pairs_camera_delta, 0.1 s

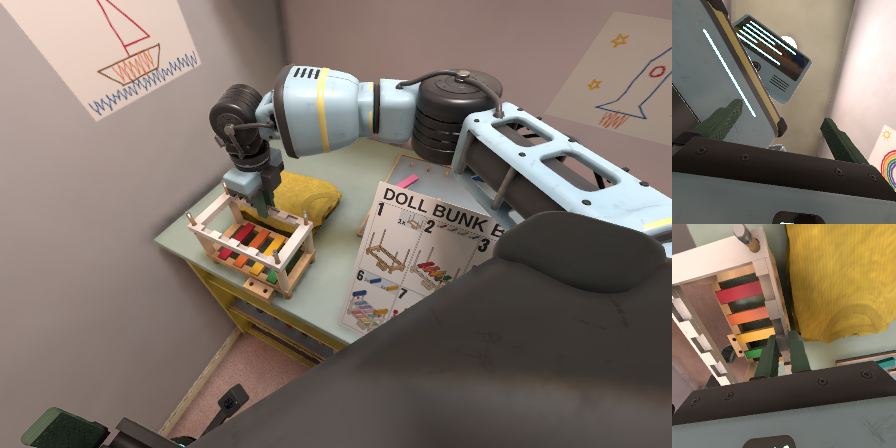R -149 -34 573, 0 64 77, 44 -69 58, 15. L -146 165 182, 17 -71 -69, -93 -35 12, 110. Base. Head -30 50. Camera 552, 0 -64 -77

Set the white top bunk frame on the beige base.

R: position x=+0 y=+3 z=+3 rotation rx=+0.0 ry=-0.1 rz=+0.1 grip=-15 | L: position x=+0 y=+0 z=+0 | base forward=+0 left=+0 turn_left=+0.0
